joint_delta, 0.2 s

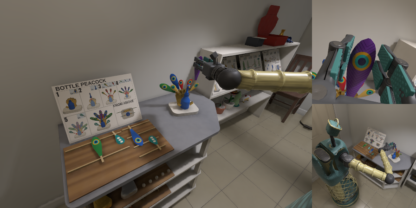R joints 80 76 92 129 -8 66 94, 772 -412 1160, 97 -23 0, -23 -97 0, 43. Torso joints 676. Base. Camera 204 158 1376, 74 -40 -54, -45 -89 4

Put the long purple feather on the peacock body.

R505480496457499478504491 B500500500
